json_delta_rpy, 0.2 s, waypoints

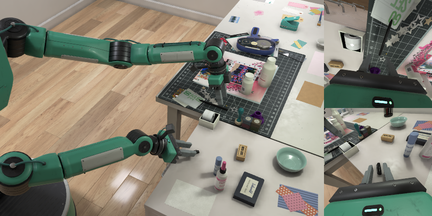R 768 312 28, 59 65 -48, 74 -67 0, 30. L 776 587 63, 28 -2 -96, -7 100 -4, 44. Camera 1062 -438 946, -35 65 -67, 88 48 1

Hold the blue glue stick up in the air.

{"right": {"position": {"x": 0.2, "y": -1.7, "z": 12.6}, "rotation": {"roll": -0.2, "pitch": -0.1, "yaw": 0.3}}, "left": {"position": {"x": 3.8, "y": -17.1, "z": 35.7}, "rotation": {"roll": -5.6, "pitch": -0.7, "yaw": 7.1}}}
